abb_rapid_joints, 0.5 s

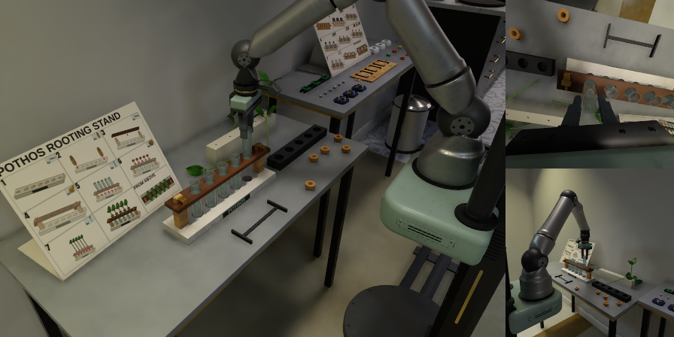R joints -12 34 15 95 -11 53 17, 544 210 974, 0 0 -100, -24 97 0, 29. Torso joints 539. Camera -62 992 1523, 49 -66 -57, -80 -60 0
MoveAbsJ [-11.5,33.9,15.4,94.5,-10.9,53.2,17.1], vmax, fine, tool0;
g_MoveTo 28.9;
Set_torso [538.6];

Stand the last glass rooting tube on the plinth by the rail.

MoveAbsJ [-11.5,39.0,15.4,96.4,-13.5,46.5,19.1], vmax, fine, tool0;
g_MoveTo 19.1;
